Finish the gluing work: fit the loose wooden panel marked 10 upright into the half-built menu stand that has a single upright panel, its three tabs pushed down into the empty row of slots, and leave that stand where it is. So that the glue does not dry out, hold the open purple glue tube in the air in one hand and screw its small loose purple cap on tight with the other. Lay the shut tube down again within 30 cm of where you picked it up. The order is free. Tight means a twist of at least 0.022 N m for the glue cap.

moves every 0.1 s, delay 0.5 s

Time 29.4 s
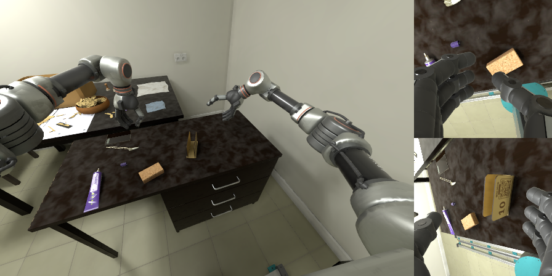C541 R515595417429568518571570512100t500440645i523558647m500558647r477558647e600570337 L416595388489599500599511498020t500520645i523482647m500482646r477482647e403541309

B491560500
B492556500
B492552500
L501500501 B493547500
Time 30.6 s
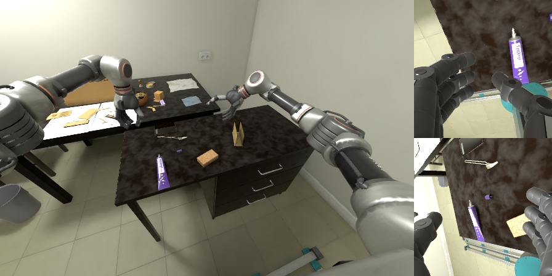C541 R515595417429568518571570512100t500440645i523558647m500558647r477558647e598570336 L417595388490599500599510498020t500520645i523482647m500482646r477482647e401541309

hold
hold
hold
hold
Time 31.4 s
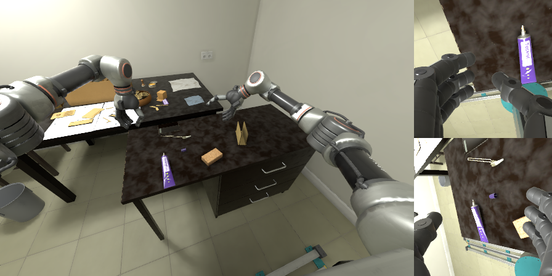C541 R515595417429568518571570512100t500440645i523558647m500558647r477558647e596570335 L416595388489599500599511498020t500520645i523482647m500482646r477482647e399541308

Rt500499500i500502500r500502500
Rt500496501i500510499m500504501r500509499
Rt500490501i500524495m500510501r500524495
Rt500490501i500535488m500513500r500537487
Rt500490500i500532485m500511499r500533485
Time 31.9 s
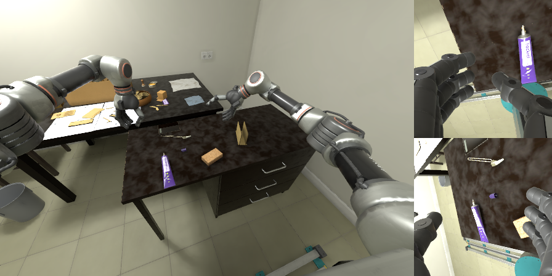C541 R515595417429568518571570512100t500440645i523558647m500558647r477558647e596570335 L416595388489599500599511498020t500520645i523482647m500482646r477482647e399541308

Rt500492499i500522487r500521487
Ri500511492
Rr500504496
hold
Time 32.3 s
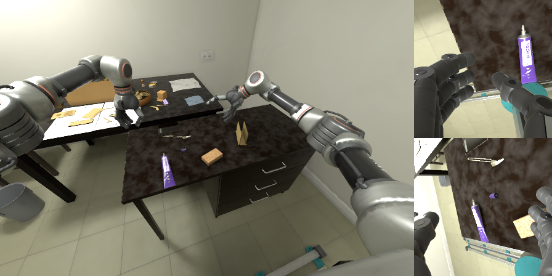C541 R515595417429568518571570512114t500434646i523574645m500565648r477574645e596570336 L416595388489599500599511498020t500520645i523482647m500482646r477482647e399541308

Rt500505500m500495500 L502500500500497500500t500505500i500494500m500494500r500494500
Rt500511500m500489500 L505500499501490499500t500511500i500489500m500489500r500489500
Rt500512500m500488500 L508501497503483499500t500516500i500484500m500484500r500484500
Rt500510500m500489500 L511502496503478498500t500518500i500482500m500482500r500482500
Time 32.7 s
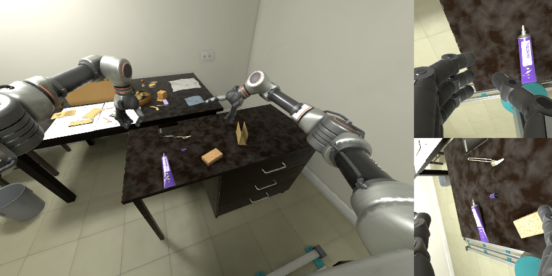C541 R515595417429568518571570512126t500425645i523602630m500574647r477601630e596570336 L416595388489599500599511498020t500520645i523482647m500482646r477482647e399541308

Rt500508500m500489500 L513502496503474498500m500487500r500487500
Rt500506500m500489500 L514502496503472498500
Rt500506499m500489500 L513503496504471497500t500504500
Rt500506499m500489500 L512504497504471497500
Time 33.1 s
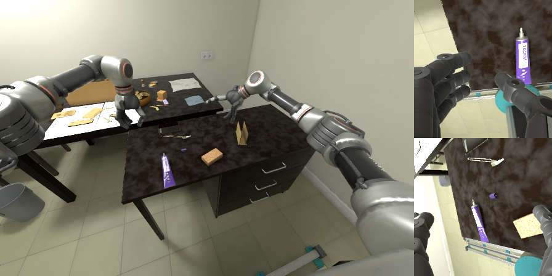C541 R515595417429568518571570512116t500432646i523603629m500566647r477602629e596570336 L418595388490599501599510508033t500526645i523475647m500475647r477475647e399541308

Rt500507499m500489500 L512505497503471497500
Rt500508500m500489500 L512506496502471497500
Rt500509500m500488500 L511506497502471497500
Rt500509500m500488500 L511507497502472497500
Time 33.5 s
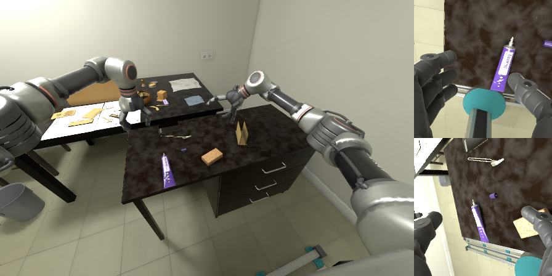C541 R515595417429568518571570512094t500441646i523603629m500552647r477602629e596570336 L424596386492600502588506546062t500540645i523461647m500461647r477461647e398542308

Rt500509500m500488500 L510508497502472497500
Rt500509500m500495500 L509509497502471496500
Rt500509500m500495500 L509509497502471496500
Rt500511500 L509510497502471497500
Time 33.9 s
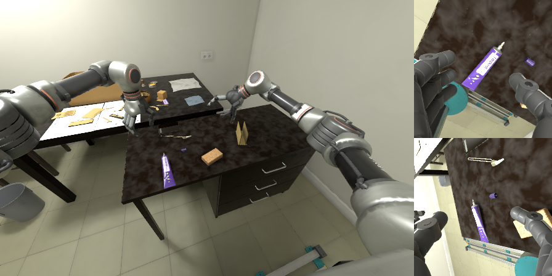C541 R515595417429568518571570512073t500448645i523603629m500540647r477602629e596570336 L429598385495600504560500580063t500541645i523460647m500460647r477460647e397543307

Rt500512500 L508511498501471497500
Rt500502500m500495499 L508512498501471496500
Rt500511497i500498502m500482494r500498502 L508513498501472495500
Rt500504500i500499500m500501500r500501500 L506513498501472496500
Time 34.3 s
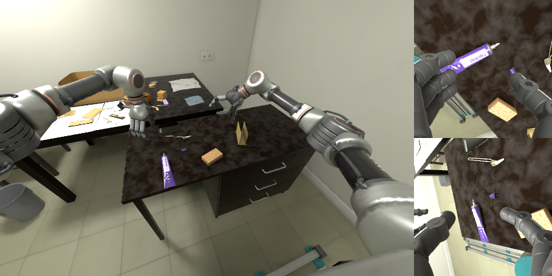C541 R515595417429568518571570512053t500458645i523603629m500528647r477602629e596570336 L433602383498600506520495598063t500541645i523460647m500460647r477460647e395545307

Rt500508498m500495498r500499501 L505514498501471496500
Rt500501501i500502498m500510503r500501500 L506515498501471495500
Ri500502498 L506515498500471495500
L505516498500472495500
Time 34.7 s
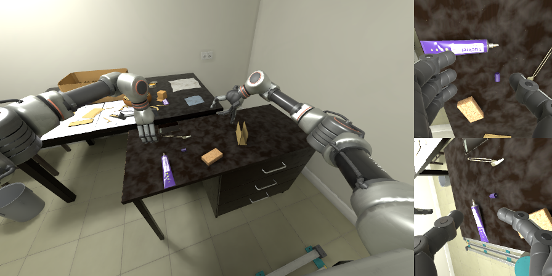C541 R515595417429568518571570512039t500467645i523603629m500524646r477602629e596570336 L437607382500600508476493597063t500541645i523460647m500460647r477460647e395547307

Ri500504496m500503500 L505517498500472495500e498506499
Ri500504496 L504518499499471495500
L503518499499471495500
L503520499499472495500
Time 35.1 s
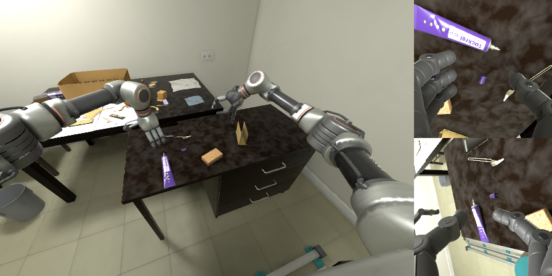C541 R515595417429568518571570512031t500473644i523599632m500522646r477602629e596570336 L440613382503599510437495577063t500541645i523460647m500460647r477460647e393551306

L502520499499472495500
L502520499499471495500
L501521499499472495500
L501521500499474495500
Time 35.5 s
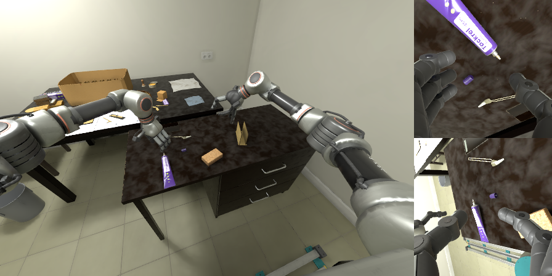C541 R515595417429568518571570512036t500472645i523599633m500526646r477603629e596570336 L442621381506599511410501543063t500541645i523460647m500460647r477460647e393554306

L500519500499477495500
L500514500499482496500
L500509500500489498500
L501504500500495499500
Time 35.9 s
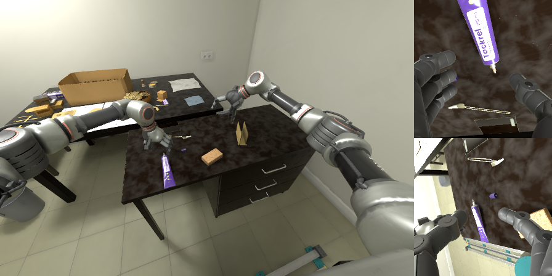C541 R515595417429568518571570512036t500472645i523598633m500526646r477603629e596570336 L443630381508599512400508501063t500541645i523460647m500460647r477460647e392559305

hold
hold
hold
L500510500t500495500i500505500m500505500r500505500
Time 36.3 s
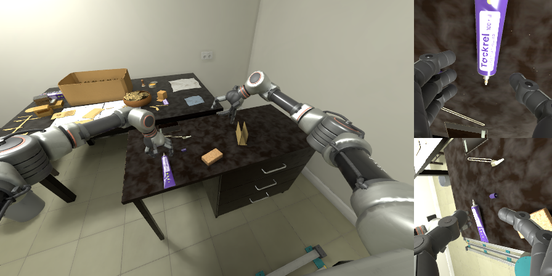C541 R515595417429568518571570512036t500472645i523598633m500526646r477603629e596570335 L443637381510598514406514470063t500541645i523460647m500460647r477460647e392564305

L500521500
L501530501t500495500i500505500m500505500r500505500
L501533501t500496500i500502500m500502500r500502500
L501528501t500487498i500507499m500507499r500507499
L500520501t500497500i500502500m500502500r500502500
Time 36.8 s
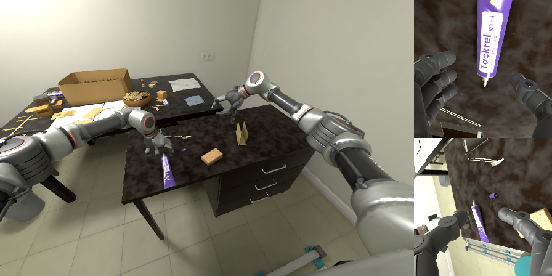C541 R515595417429568518571570512036t500472645i523598633m500526646r477603629e596570336 L443638381511598514407515467063t500541645i523460647m500460647r477460647e392564305

L500511500t500501500
hold
Li500499500m500499500r500499500
hold
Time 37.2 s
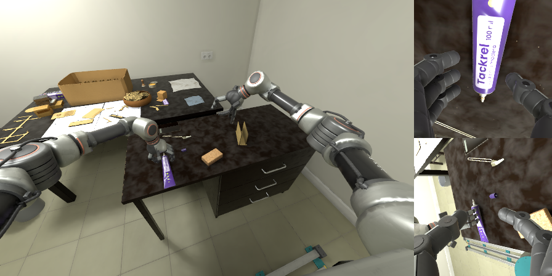C541 R515595417429568518571570512036t500472645i523598633m500526646r477603629e596570335 L444650381511598514407515467054t500537645i523465647m500465647r477465647e394571305

Lt500498500i500503500m500503500r500503500
Lt500496500i500505500m500505500r500505500
Li500505500r500505500
Lt500496500i500505500m500505500r500505500
